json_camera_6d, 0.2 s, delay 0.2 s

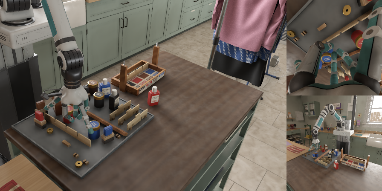R -264 83 1078, -9 81 57, 52 -46 72, 14, tips 0 -15 147, 112 -36 130, 9 12 147, -9 12 146, -111 -36 131. Base. Camera 1683, 9 -82 -57
{"arm": {"position": [-0.264, 0.083, 1.078], "rotation": [-0.850, -0.361, 0.384, 0.520, -0.455, 0.722], "gripper": 0.014, "thumb": [0.000, -0.015, 0.147], "index": [0.112, -0.036, 0.130], "middle": [0.009, 0.012, 0.147], "ring": [-0.009, 0.012, 0.146], "little": [-0.111, -0.036, 0.131]}, "base": [0.000, 0.000, 0.000]}

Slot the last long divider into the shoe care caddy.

{"arm": {"position": [-0.280, 0.112, 1.086], "rotation": [-0.831, -0.376, 0.410, 0.549, -0.436, 0.713], "gripper": 0.014, "thumb": [0.000, -0.016, 0.146], "index": [0.113, -0.037, 0.129], "middle": [0.009, 0.012, 0.147], "ring": [-0.009, 0.012, 0.146], "little": [-0.113, -0.037, 0.129]}, "base": [0.000, 0.000, 0.000]}
